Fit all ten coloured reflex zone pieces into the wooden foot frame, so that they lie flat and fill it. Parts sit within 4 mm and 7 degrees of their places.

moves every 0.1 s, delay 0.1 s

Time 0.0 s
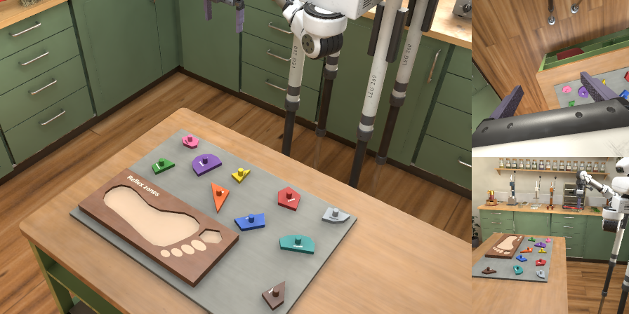C542 R492675587501600500577500437110e517658664

hold
B504503501
B516509505
B530517509
B542524512
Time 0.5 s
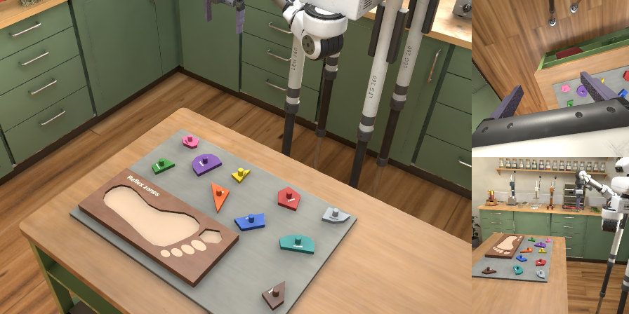C542 R492675580501600500578499437110e515659656

B547527513
B544526513
B534520510
B519511506
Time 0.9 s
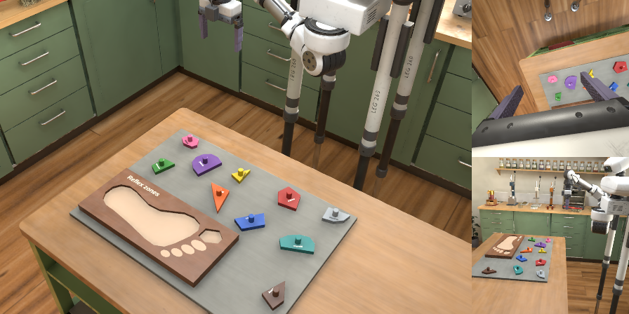C542 R491675555501600501580500440110e512658633

hold
hold
hold
hold
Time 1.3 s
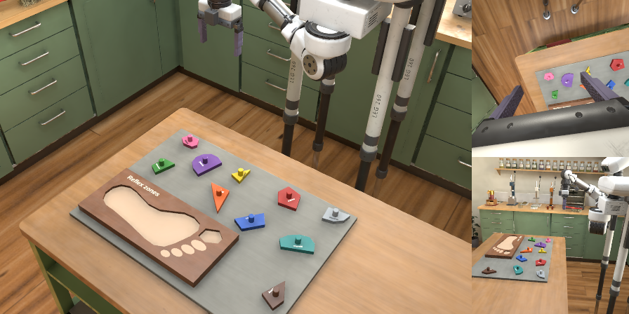C542 R491675554501600500580500440110e511658631

hold
hold
R500500499500501500460
R499503495500504500460
R497507489500508501460
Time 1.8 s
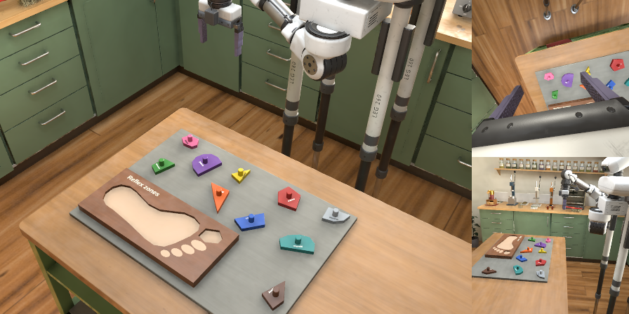C542 R491675554501600500580500440110e511658631

R494519479500514501500
R492531470499521500500
R490544462499527500500e489491485
R489553458499530500500e485491480
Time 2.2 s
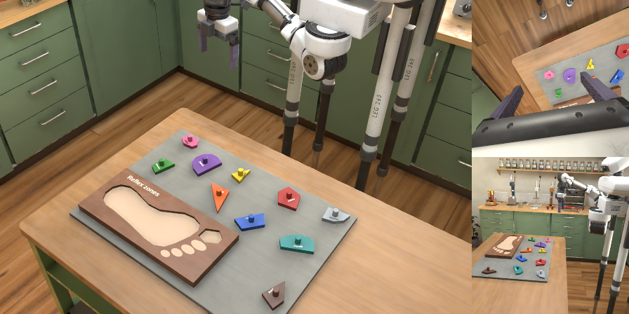C542 R488685544501600500564500423108e508655626

R488561455499532501460e477498474
R488565454499533501460e466515469
R489565455499532500460e465519466
R490563458499529500473e469517465
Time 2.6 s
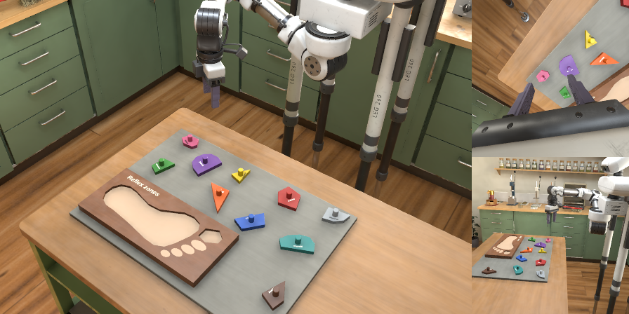C542 R484709527500600501524501403050e496658614

R491557465499525501500
R493549473499520501500
R495536483499512500500
R498524491499506500500
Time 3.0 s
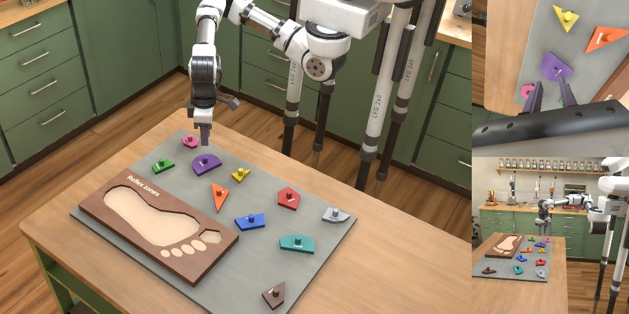C542 R481731514500600501492501400030e488663603

R499512497
hold
hold
hold
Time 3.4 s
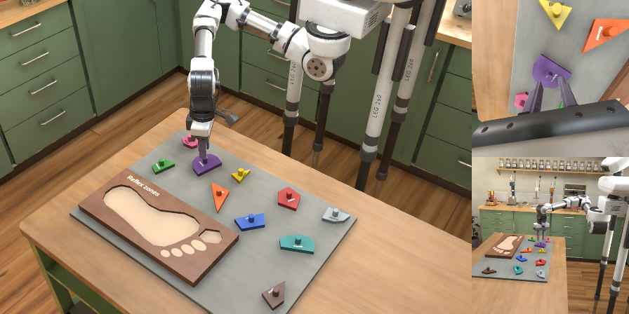C542 R481736512500600500489500401030e487665602

R501506500
R501512500
R501517501
R500518501
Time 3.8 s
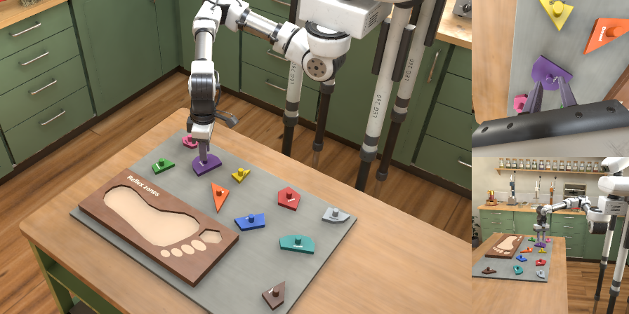C542 R481740513500600500489500401030e486667602

R500515500
R500511500
R500506500
hold
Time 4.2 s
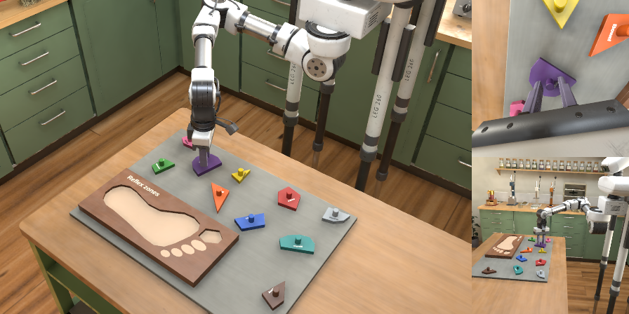C542 R481745513500600500489500401030e486669602

hold
R500499500500500500470
hold
hold
hold
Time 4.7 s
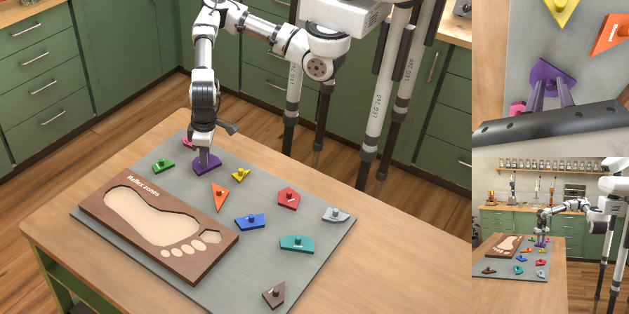C542 R481745513500600500489500401014e486669602

hold
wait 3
R497493498
R493485496500499500500
R482477488500497500500
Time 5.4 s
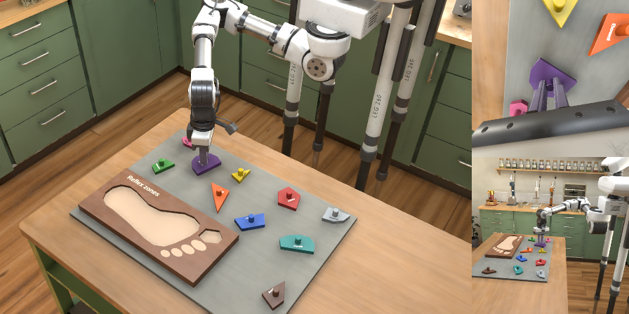C542 R480742512500600500489500401013e486668601

R469474479500494500500
R455479470500492500500
R444487463500490500500
R437495459500489500500
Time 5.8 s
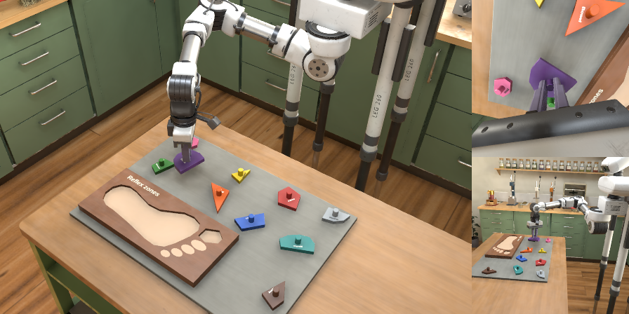C542 R463734501501600500500500400013e482668589

R433498457500488501500
R434500457500488501500
R438501460499489501500
R448505466499490501500
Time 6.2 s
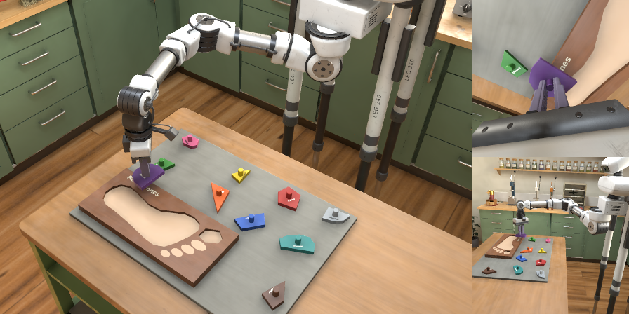C542 R437733484502600500516500401013e477673565

R458509474500492502500
R473511483500495502500
R486511492
R495507498
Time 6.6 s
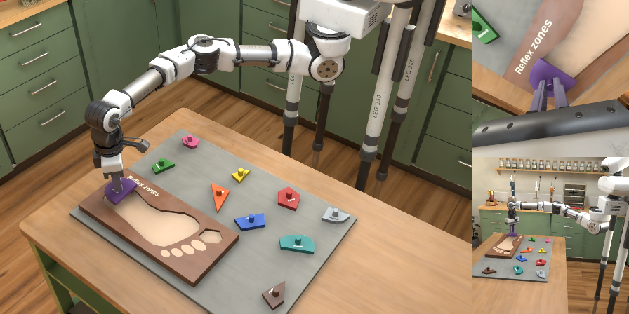C542 R425736476500600500524500403013e478677550

hold
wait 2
R499501500
R499502500
R499503500
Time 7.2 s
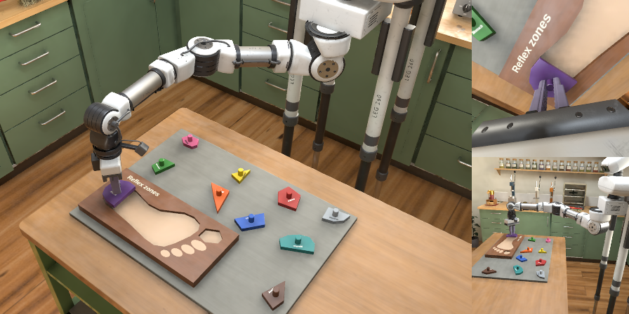C542 R424737476500600500524500403013e478678549

R499503500
R500504500
R500505500
R500506500
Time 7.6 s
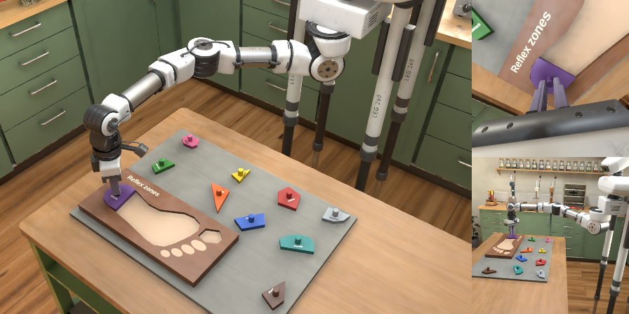C542 R424739476500600500524500403014e478679549

R500506500
R500505501
R500504501
hold
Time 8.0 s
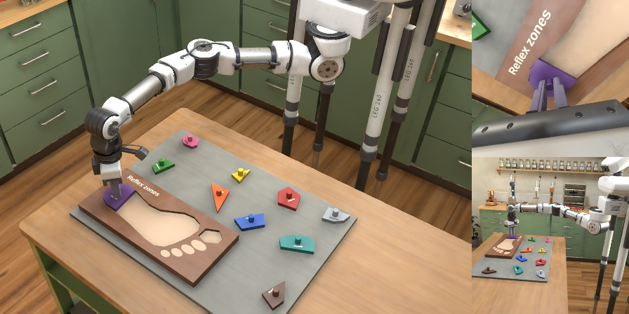C542 R424741476500600500524500403014e478680549

hold
hold
R499499500500500500517
hold
R499498500
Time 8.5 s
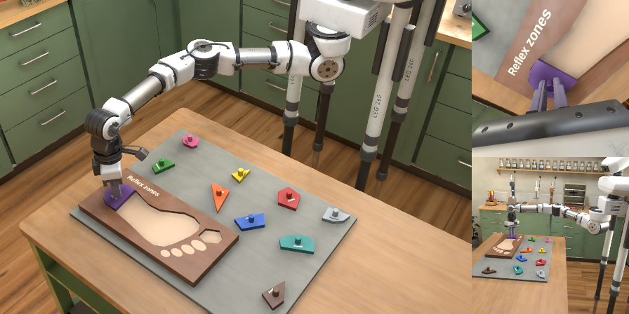C542 R424742476500600500524500403014e478680549

R500497500
R502494500
R506489501
R517484501
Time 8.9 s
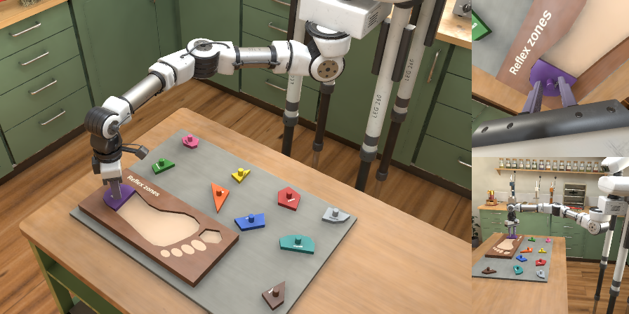C542 R425739476500600500524500403031e478679550

R529482502
R543487503
R553494503
R562499503
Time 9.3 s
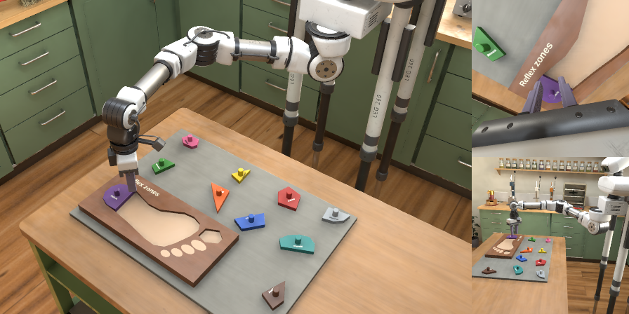C542 R441734477499600500524500403031e477674561

R567500504
R570500505
R570500504
R566500504
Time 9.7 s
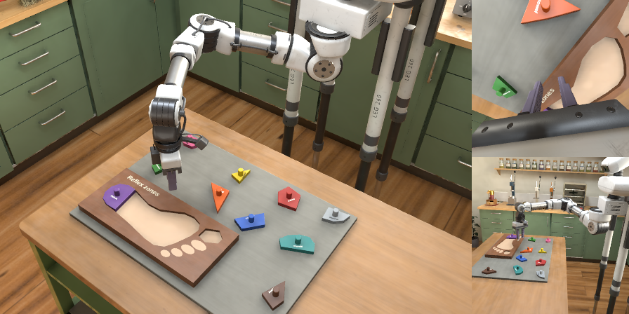C542 R468734479499600500524500403031e478670570

R560501504500499499500
R550502503
R539504502
R524505501
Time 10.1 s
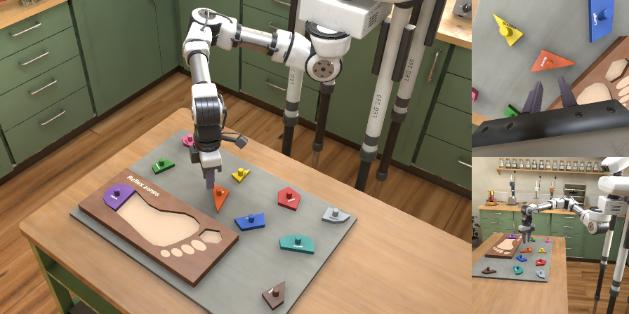C542 R489734481499600500525500403031e479667571

R511506500
R503504500
R501502500
hold
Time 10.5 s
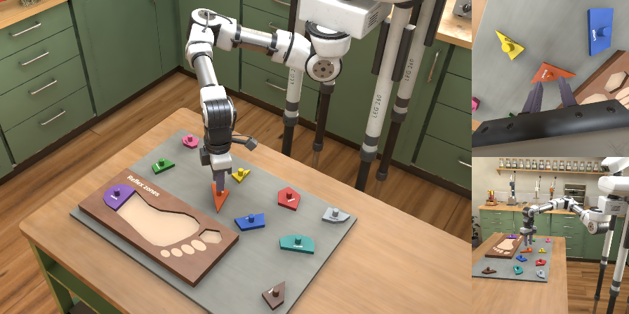C542 R492736481500600500524500403031e478668570

hold
R500506500
R500512500
R500516500
R501517500
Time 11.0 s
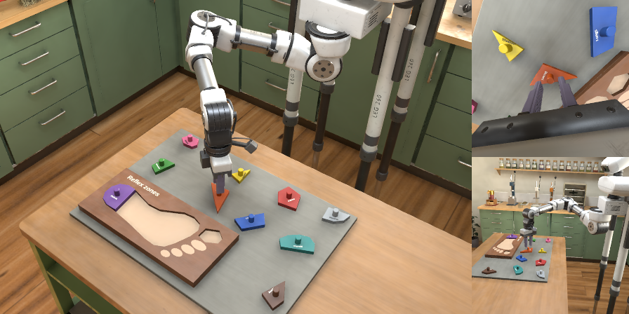C542 R492740481500600500524500403031e478670570

R501515500
R500511500
hold
R500502500
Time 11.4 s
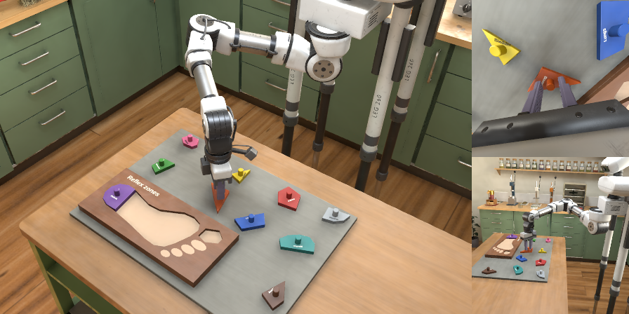C542 R492745481500600500525500403031e477672570

hold
R500500500500500500469
hold
hold
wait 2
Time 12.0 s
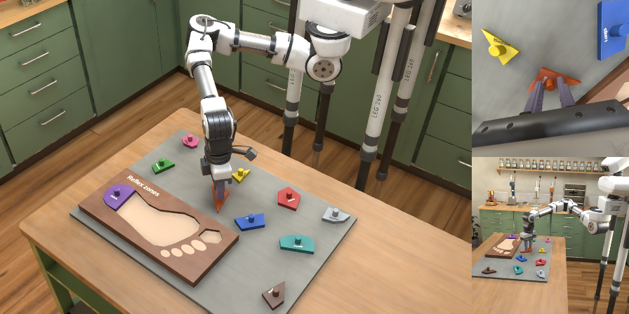C542 R492745481500600500525500403014e477672570

hold
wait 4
R500492500500501500500
R499484500500502500500
R496474499500506500500
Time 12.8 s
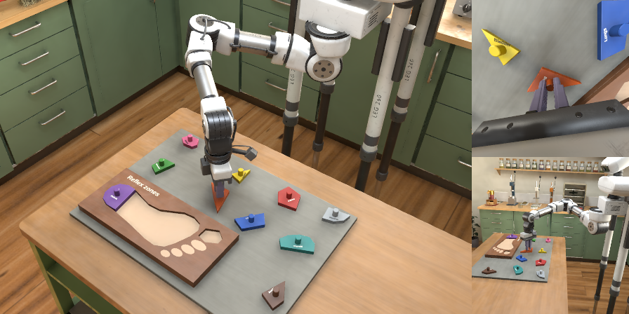C542 R492743481500600500524500403013e478670570

R493470498500511500500
R490472497500518500500
R486479497500523500500
R483488495500528500500
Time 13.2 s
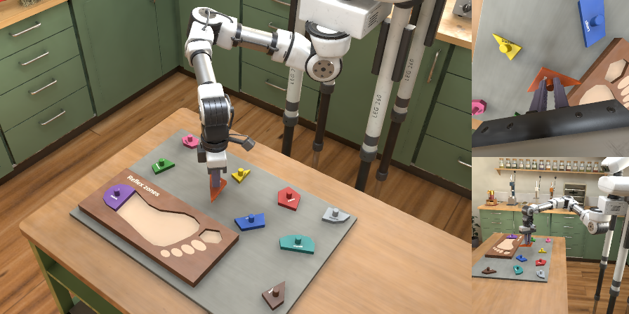C542 R489732480500600500505500400013e479665570

R480496494500532499500
R477500494500536500500
R475500494500539500500
R473499493500542500500
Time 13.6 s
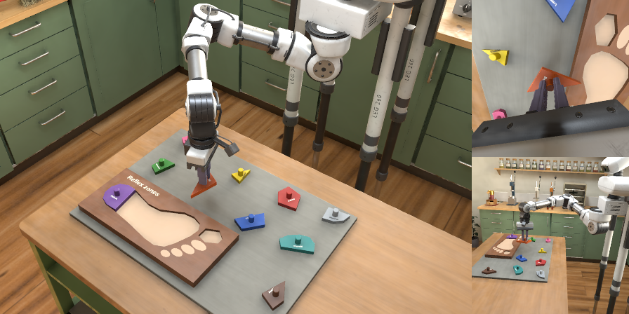C542 R480730478500600500459500409013e480662568

R472500493499545500500
R471500492499547500500e502494490
R470500492500549500500e503493488
R469500492500550500500e503493486
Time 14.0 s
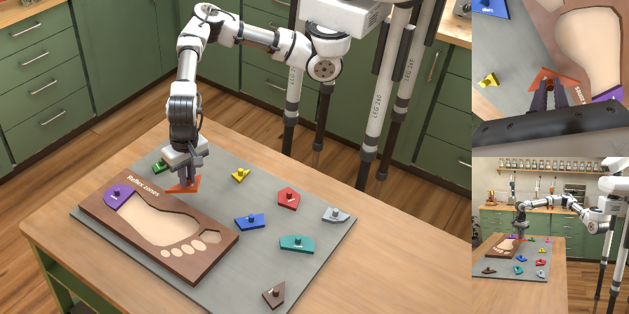C542 R469730475500600500413500451013e481660563

R469500492500550500500e502497485
R469500492499550500500
R470500492499549500500
R470500492500548500500
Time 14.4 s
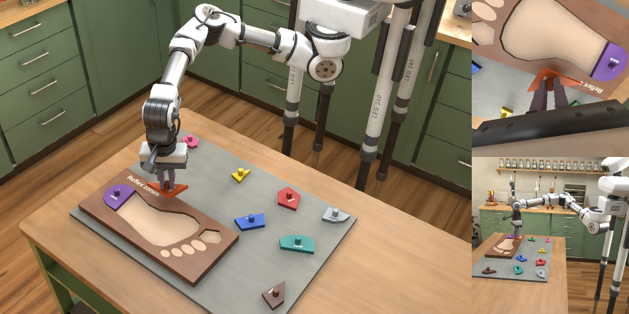C542 R456730471500600500402500520013e481660557

R471499492500546500500
R473500492500544500500
R474500493500542500500
R476500494500539500500
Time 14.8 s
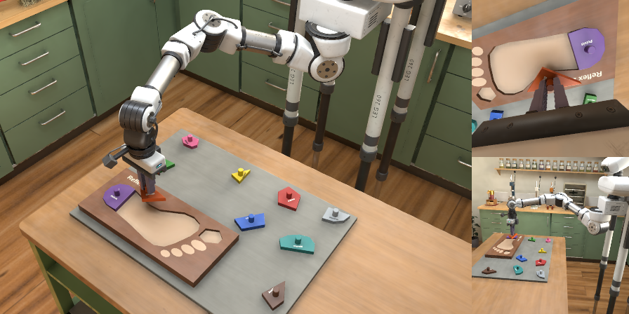C542 R444730468500600500433500574013e482661549

R479500495500535500500
R482501496500530500500
R484502496500526500500
R487509497500520500500
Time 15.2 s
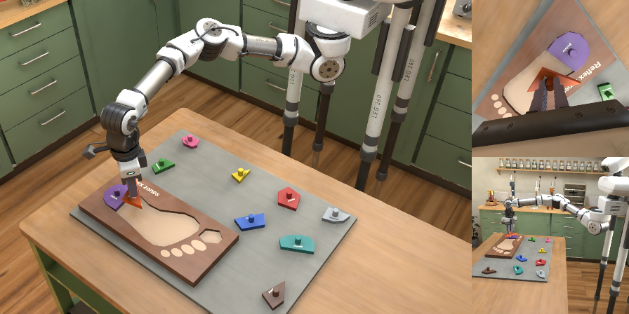C542 R436730466500600500475500597013e483664543

R491516497500515500500
R494519498500509501500
R497515499500504501500
R500509500
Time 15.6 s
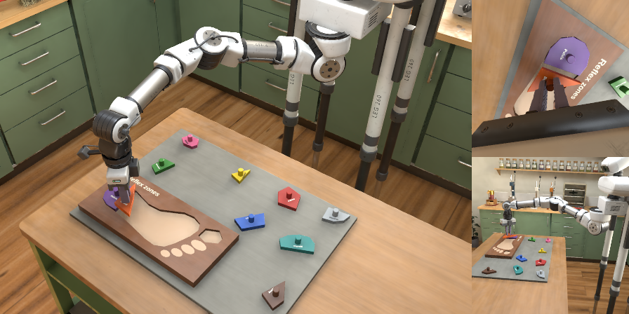C542 R432736465500600500494500600013e482668540

R500503500
hold
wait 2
R499502500500501500500
R499503500
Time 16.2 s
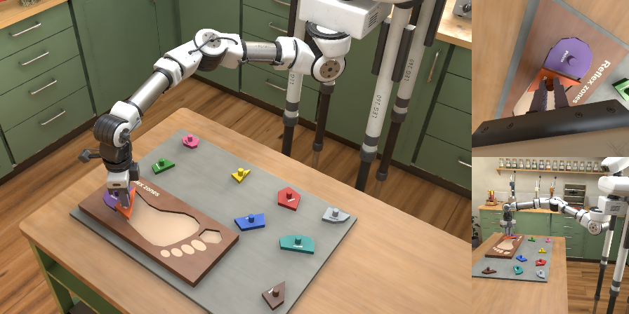C542 R432737465500600500494500600013e482668540

R499505500
R499505500
R499506500
R499506500
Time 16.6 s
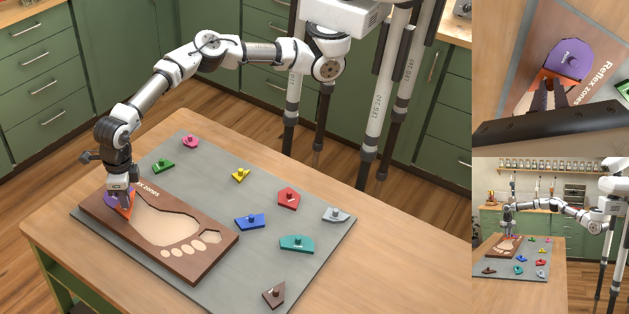C542 R432739465500600500495500600013e482669540

R499505500
R499504500
hold
hold
